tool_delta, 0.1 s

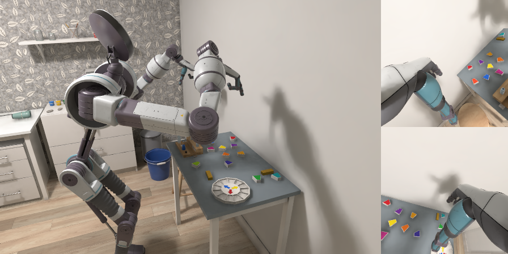R 194 378 1292, 0 100 0, 100 0 4, 85, tips 21 -14 152, 22 129 153, 8 55 93. L -14 433 1789, 0 100 0, -100 0 -4, 85, tips 21 14 152, 22 -129 153, 8 -54 93. Base. Camera 828, -1 40 92, 100 3 0

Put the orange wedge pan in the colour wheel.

R503500509500500501499t500500500i499497501m500500501 L500500500500500500501t500500500i500500500m500500500 B500500500
